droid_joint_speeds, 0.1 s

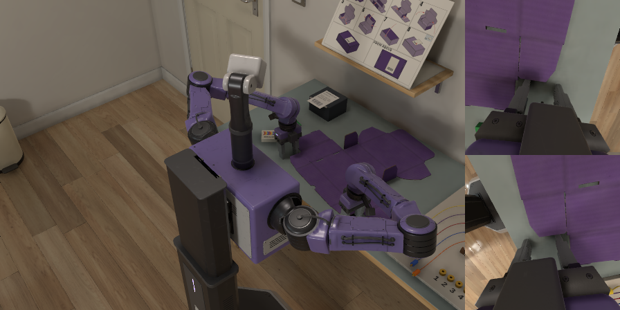R joints 106 55 66 130 -65 -85 14, 378 -150 794, 1 7 -100, 99 -11 0, 50. L joints 103 66 67 120 -61 -90 -20, 430 242 793, -1 -7 -100, -99 15 0, 50. Torso joints 632. Base. Camera -569 -929 2125, 40 64 -65, 82 -57 -6

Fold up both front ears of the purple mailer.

[-0.10, 0.43, 0.13, 0.11, -0.04, 0.47, -0.55, 0.46, -0.07, 0.25, 0.11, -0.07, 0.32, 0.33, -0.62, 0.47, 0.000, 0.000, 0.000, 0.00]
